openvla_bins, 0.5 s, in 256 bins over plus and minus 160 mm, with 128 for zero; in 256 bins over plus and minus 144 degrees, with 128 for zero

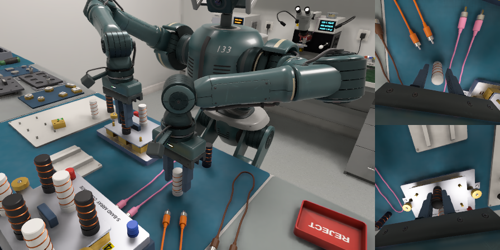R -175 -12 724, -2 87 49, -76 -33 56, 22. L -22 124 579, -3 87 49, -76 -34 55, 42. Base. Camera 430, 3 -87 -49

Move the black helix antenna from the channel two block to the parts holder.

127 104 116 128 128 128 0 126 79 108 128 128 128 97 128 128 128
